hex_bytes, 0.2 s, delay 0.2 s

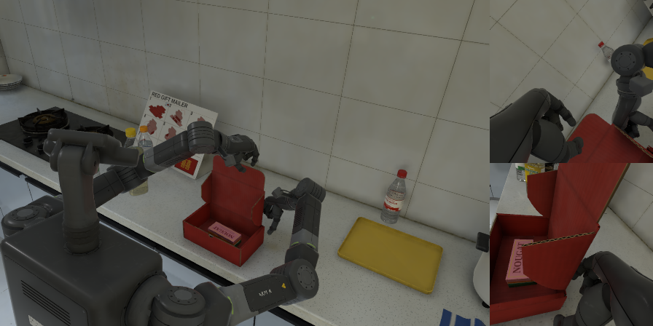R 99 819 990, -34 93 -16, -41 0 91, 40, tips 15 9 124, 15 84 125, 6 44 74, -10 40 66, -22 39 59. L 33 599 997, 21 92 33, -79 35 -51, 9, tips 15 -30 123, 16 -64 125, 6 -43 74, -10 -40 65, -21 -39 59. Base. Camera 1702, 2 51 86, 100 -4 0

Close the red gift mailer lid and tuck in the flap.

80080080080080080095F8008008008008008008008008008008008008008008008018037FC800800800D27800800800800800800800800800800800800800800800800800800
